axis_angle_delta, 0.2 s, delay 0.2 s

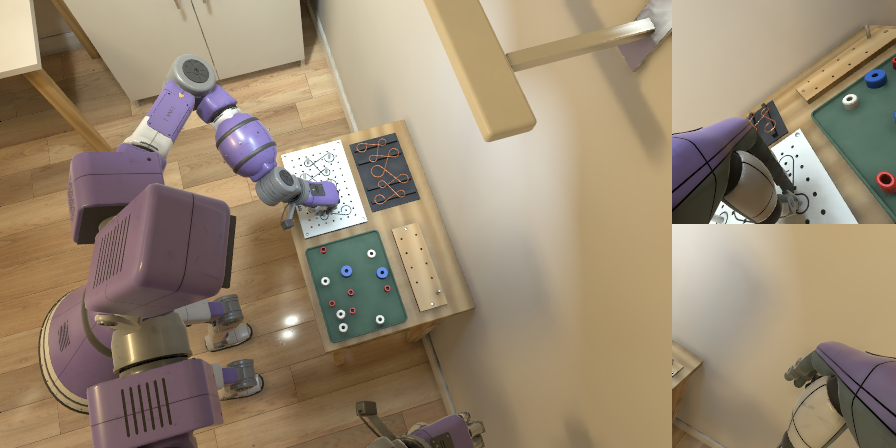R 473 -339 402, 0 0 -100, 100 0 0, 96, tips 15 -12 123, 21 106 124, 4 106 125, -13 107 122. L 435 202 45, 0 0 -100, -100 -1 0, 0, tips 16 -36 124, 17 -54 126, 6 -44 63, -10 -42 56. Base. Camera 333 -258 1298, 9 32 -94, 96 -27 0

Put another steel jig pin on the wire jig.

left position: -0.1 -0.1 -0.5; rotation: 0.19 -0.98 0.00 1.1; gripper: 0.0; thumb: 0.2 -1.1 -0.3; index: 0.2 1.1 -0.4; middle: 0.0 0.0 0.0; ring: 0.0 0.0 0.0
